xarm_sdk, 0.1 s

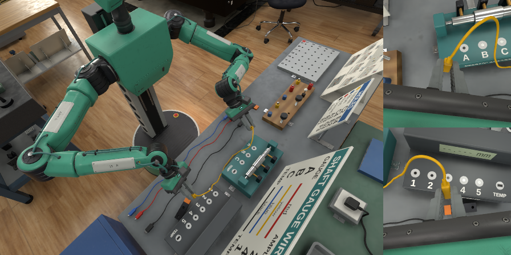R 680 -304 945, 62 0 -79, 26 -95 20, 13. L 678 86 943, 67 -1 -74, -27 -94 -22, 13. Base. Camera 903 -407 1726, -45 34 -82, 73 67 -11
right.set_servo_cartesian([680.1, -303.6, 944.8, 165.9, -35.7, 23.5])
right.set_gripper_position(100)
left.set_servo_cartesian([677.6, 86.0, 942.6, -163.3, -39.1, -26.6])
left.set_gripper_position(100)
base.move(0.0, 0.0, 0.0)

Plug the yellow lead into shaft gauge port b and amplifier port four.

right.set_servo_cartesian([691.3, -323.0, 943.7, 169.9, -42.6, 15.5])
right.set_gripper_position(0)
left.set_servo_cartesian([689.8, 48.3, 940.9, -167.4, -45.9, -18.8])
left.set_gripper_position(2)
